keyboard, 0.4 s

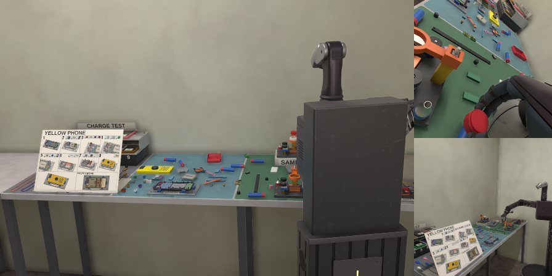R 419 592 1662, -1 100 0, -85 -1 53, 26, tips 13 19 105, 20 58 105, 6 57 105, -8 34 53, -18 34 48. Base. Camera 669, -1 26 97, 100 5 0

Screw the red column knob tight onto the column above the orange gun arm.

> a32 r42 s15 q10 x15 thumb 1 2 0 index 0 -1 -1 middle -1 -1 -1 little 0 0 -1
